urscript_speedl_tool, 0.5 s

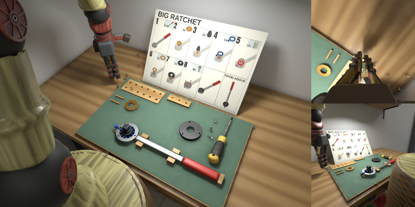R -210 593 700, 0 100 1, -14 -1 99, 6. Camera 654, -4 75 66, 100 6 0

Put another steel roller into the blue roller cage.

speedl(in_tool([-0.009, -0.243, -0.050, 0.01, 0.00, 0.41]), a=5)
rq_move(254)
